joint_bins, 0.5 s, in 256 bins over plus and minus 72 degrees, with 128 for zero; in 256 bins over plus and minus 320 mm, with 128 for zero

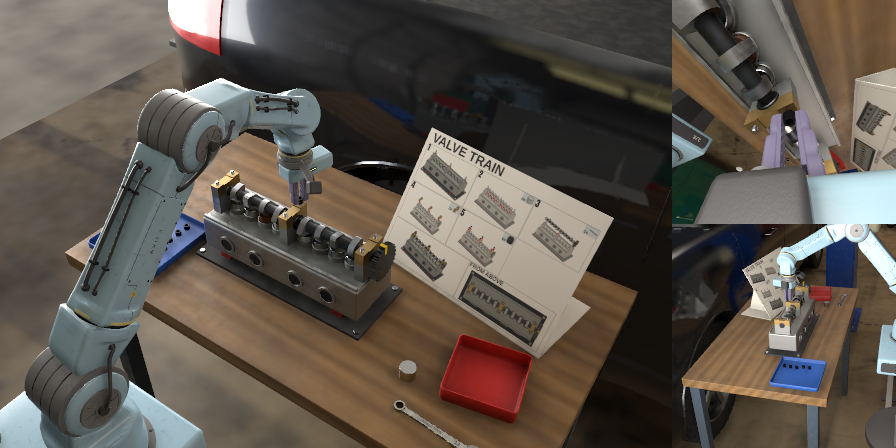R joints 6 35 12 86 -28 70 -84, 618 20 195, 0 0 -100, 95 -30 0, 12. Torso joints 493. Base. Camera -224 -666 1030, 63 44 -64, 57 -82 0

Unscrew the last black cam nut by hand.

139 130 144 128 116 130 62 0 128 128 128 128
